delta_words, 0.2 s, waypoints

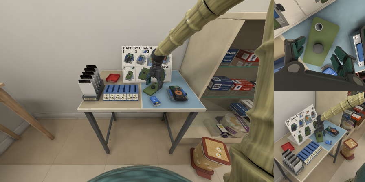R 132 427 602, 0 100 0, 74 0 -67, 90. Base. Camera 467, 0 63 78, 100 0 0

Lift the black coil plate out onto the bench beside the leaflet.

R right 18 up 21 near 10 ccw 7 B500500500
